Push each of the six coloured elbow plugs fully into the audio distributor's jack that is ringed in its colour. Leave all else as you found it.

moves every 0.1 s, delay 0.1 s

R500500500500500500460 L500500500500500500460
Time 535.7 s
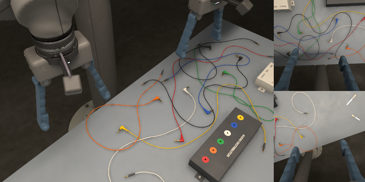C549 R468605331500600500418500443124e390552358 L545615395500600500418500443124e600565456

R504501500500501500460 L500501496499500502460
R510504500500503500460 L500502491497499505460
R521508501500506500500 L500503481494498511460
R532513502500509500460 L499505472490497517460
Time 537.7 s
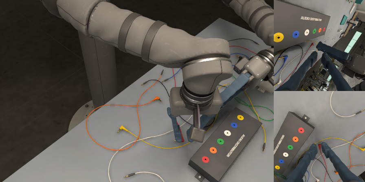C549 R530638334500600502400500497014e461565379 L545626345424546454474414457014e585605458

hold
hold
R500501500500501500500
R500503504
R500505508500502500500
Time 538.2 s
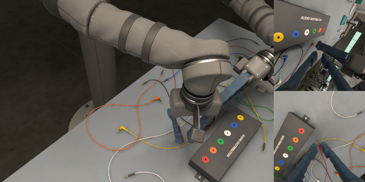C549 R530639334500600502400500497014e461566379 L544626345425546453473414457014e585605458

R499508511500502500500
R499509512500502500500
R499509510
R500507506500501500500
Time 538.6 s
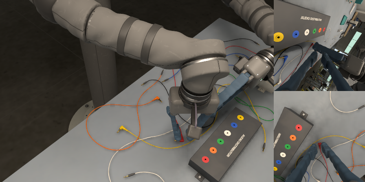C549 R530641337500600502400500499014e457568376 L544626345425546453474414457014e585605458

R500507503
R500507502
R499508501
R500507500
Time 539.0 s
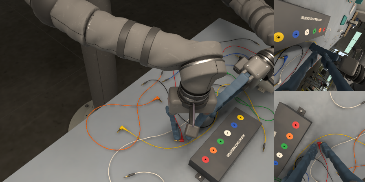C549 R530644339500600502400500500014e456569376 L544626345425546453474414457014e585605458

R500505499
hold
hold
hold
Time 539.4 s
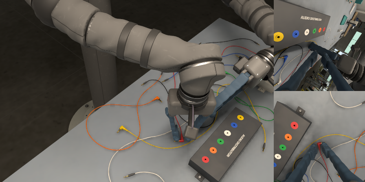C549 R530645339500600502400500500013e456570376 L544626345425546453473414457014e585605458

hold
hold
R500504499
R500504498
R500503498
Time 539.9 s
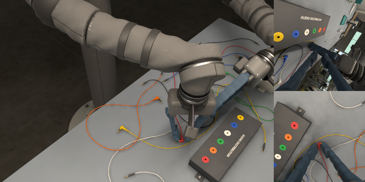C549 R530645339500600501400500500013e457570376 L544626345425546453473414457014e585605458

R500499498 L500501499
R500496499
R500496503
R500499508500500500496
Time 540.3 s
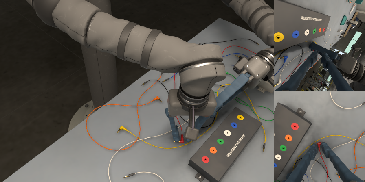C549 R530645338500600502400500500014e457569376 L544627345425546453474414457014e585605458

R500503507
R500506504
R500505501
R500504500
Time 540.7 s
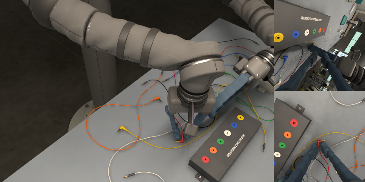C549 R530645340500600502400500500009e455570375 L544627345425546453474414457014e585605458

hold
hold
R500501500500500500491
hold
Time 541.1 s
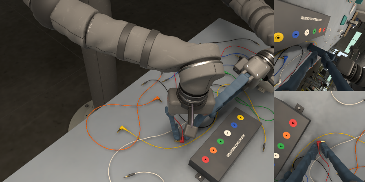C549 R530646340500600502400500500009e456570375 L544627345425546453473414457014e585605458

hold
hold
hold
hold
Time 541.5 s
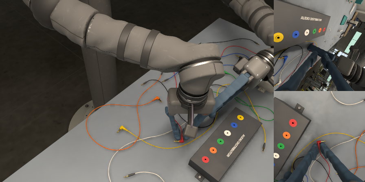C549 R530646340500600502400500500005e455571375 L544627345425546453474414457014e585605458

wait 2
R500496500 L499500498
R500490500500500499500 L497501495
R499482500499498496500 L494502490
R497477501499495492500 L491502487
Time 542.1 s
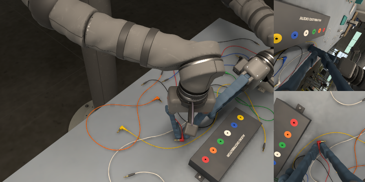C549 R530644340500600501400501500005e455570375 L544627344425546453474414457014e584605457

R495476502497490485500 L488503484
R494479503496487479500 L485504484
R493484503494485477500 L484505486
R494488503493486477500 L483505489
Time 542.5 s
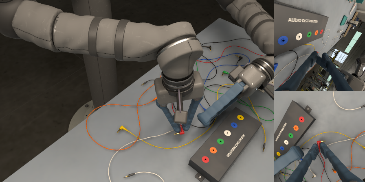C549 R529637341516599498402516489005e438569365 L540628339424546454473414457014e581605452

R496492503493488480500 L486505492
R496495502494490484500 L487505495
R497497502496493489500 L492503497
R499499501498496493500 L495502499
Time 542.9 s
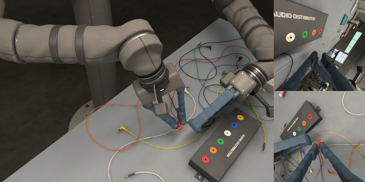C549 R527633342543590494413539471005e418576361 L534630336425546454473414457014e578606449

R500500500499498497500
hold
hold
L498500500497502499500
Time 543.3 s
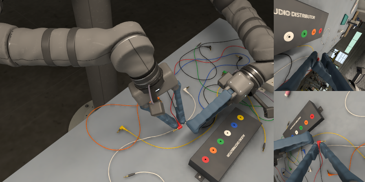C549 R526633342547588494415542468005e414578361 L533630335425546453473414457014e578607449

L494501499493504497500
L489502498490506496500
L485503498489505496500
L486504499
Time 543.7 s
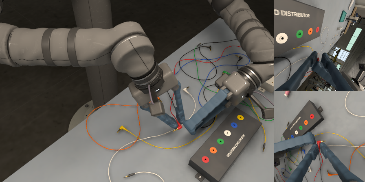C549 R526633342546588494415542468005e414578361 L531630335424545453469412464014e576608449

L490503499497501499500
L495501499499501500500
hold
hold
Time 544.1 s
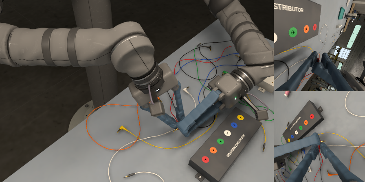C549 R526633342546588494415542468005e414578361 L527631335424544453466410471014e575610449

hold
L499500500500500500487
hold
hold
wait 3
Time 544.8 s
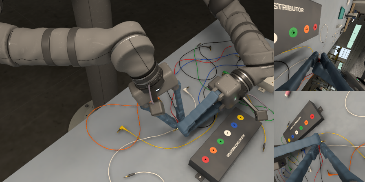C549 R526633342546588494415542468005e414578361 L527632335423544453466410471007e574610449

R500501500500500500510
R500501500500500500504
hold
hold
R500500501
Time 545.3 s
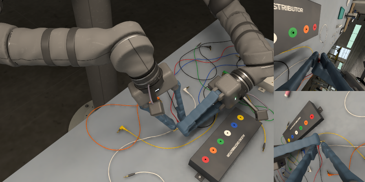C549 R526633342546588494415542468015e414578361 L527632335423544453466410471006e574610449

R498498503
R495495504
R492491504
R487489501500500500504
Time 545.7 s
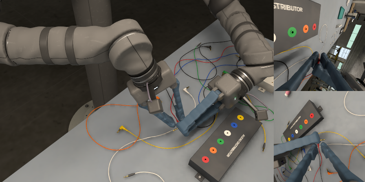C549 R525632343547588494415542468010e413578360 L527631335423544453466410471006e574610449

R479489492
R473490483
R468493474
R468495470
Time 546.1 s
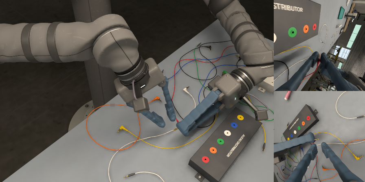C549 R519628340547588493415542468013e406576359 L527631335423544453466410471006e574610449

R473498471
R479499476
R486500483
R492500489
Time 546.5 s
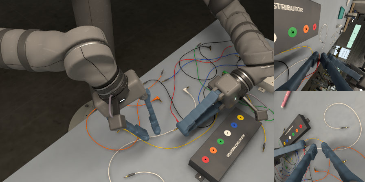C549 R508627329547588494415542468014e399575359 L527631335423544453466410471006e574610449

R496500494
hold
hold
hold
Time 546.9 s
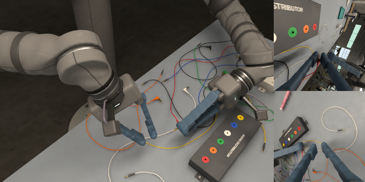C549 R506627327547588494415542468014e397575359 L527631335423544453466410471006e574610449

R499498502498495499500 L503496498502499496500
R499496505496488498500 L505492494505499490500
R500494509492478497500 L510490488509498480500
R504492513488469495500 L514491483513496471500
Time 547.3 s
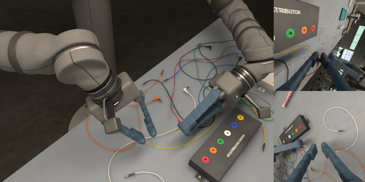C549 R506626328548587495419542459014e396575360 L528630333427551454460414468006e576608447

R508491516483462493500 L520493478517494463500
R510490518480457491500 L523494475519493458500
R511489518478455489500 L524495474519493457500
R512489518476455488500 L523496476517493458500
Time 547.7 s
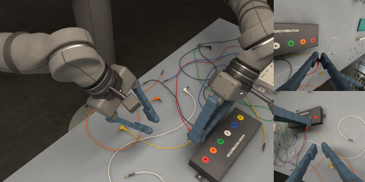C549 R509623334557582503454534418014e394579361 L535628325461585465431448449006e576589432

R513489519475457487500 L520498480514494463500
R514490519474458486500 L516499484511495470500
R514490519473459484500 L510501489507497480500
R515490519471460483500 L505502494504498488500
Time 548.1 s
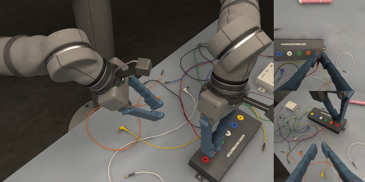C549 R514619341566574512509508401014e394586363 L542627318503598480422490439006e560572414

R515490519470461482500 L502503498502499494500
R515491519469462481500
R514492519468464480500
R514493519467465479500
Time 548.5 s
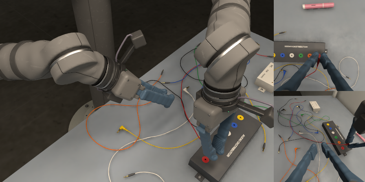C549 R519615348574564520551466421014e396594366 L543627317511598483422498437006e554570410

R515493519466467478500
R515494518466469477500
R514496518466472477500
R513499516468475478500
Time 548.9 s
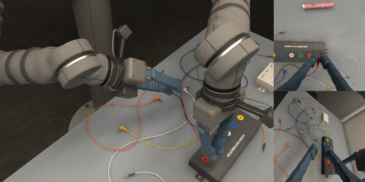C549 R524613355580553527559426469014e400603371 L543628317511598483422498437006e554570410

R511502514473480481500
R509504511479485485500
R505506507486491490500
R503507504492495494500
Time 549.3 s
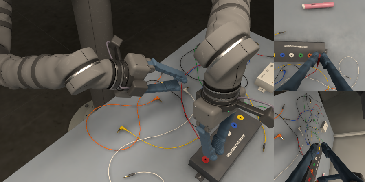C549 R528613360584544532543410509014e403611376 L543628317511598483422498438006e554570410

hold
R501503501499499499500
hold
R500500500
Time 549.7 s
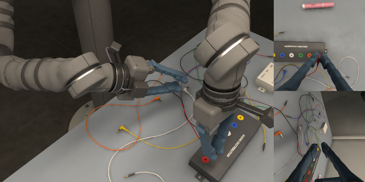C549 R529615360585542532540409515014e404614378 L543628317511598483422498438006e554570410

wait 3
L500504499
L500508499
L500512499
L500512500500499500500
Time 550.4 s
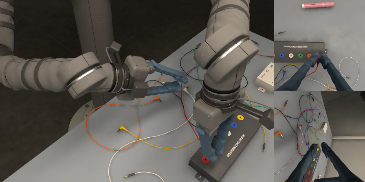C549 R529615360585542532540409515014e404614378 L543629317511598483422498438006e554570410

L500510500
L500508500
L500506500
L500505500
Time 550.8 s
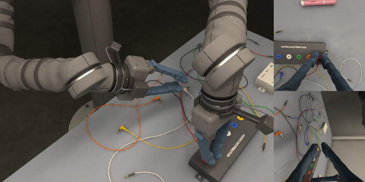C549 R529615360585542532540409515014e404614378 L543633317511598483422498437006e553572410

L500504500
L500504500
L500504500
L500505500
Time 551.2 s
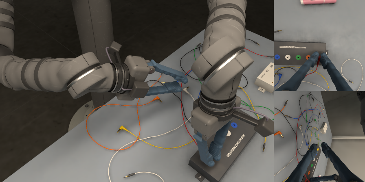C549 R529615360585542532540409515014e404614378 L543634317511598483422498437006e553573410

hold
hold
hold
L500504500
L500507500
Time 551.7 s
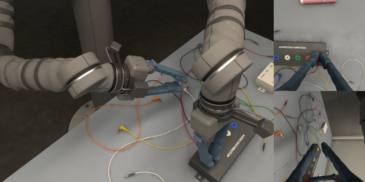C549 R529615361585542532540409515014e404614378 L543635317511598483422498437006e553573410

L500510500
L500511500
L500511500
L500513501
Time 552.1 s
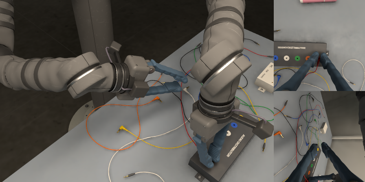C549 R529615361585542532540409515014e404614378 L543636317511598482422497437006e553574410

L500513501500500500500
L500512501
L500511501
hold
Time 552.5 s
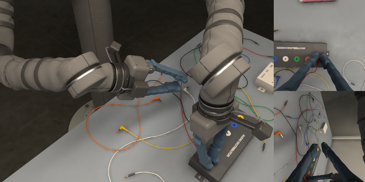C549 R529615361585542532539409515014e404614378 L543638317511598482422497437006e553575410

hold
L500506500
L500502500500500500510
L500501500500500500508
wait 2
L501500500
